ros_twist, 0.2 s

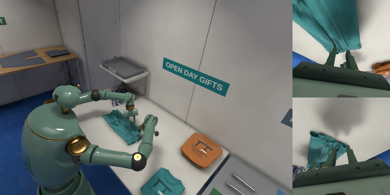R 532 -247 74, -19 33 -92, -73 -68 -10, 30. L 566 -119 87, -16 -40 -90, 84 -54 10, 30. Base. Camera -7 -887 997, 56 61 -56, 76 -65 5

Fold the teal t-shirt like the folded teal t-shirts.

right_twist: {linear: {x: -0.034, y: -0.021, z: 0.016}, angular: {x: 0.04, y: -0.63, z: 0.29}}
right_gripper: {position: 0.030}
left_twist: {linear: {x: 0.024, y: 0.004, z: 0.025}, angular: {x: 0.06, y: -0.49, z: -0.38}}
left_gripper: {position: 0.030}
cmd_vel: {linear: {x: 0.000, y: 0.000}, angular: {z: 0.00}}
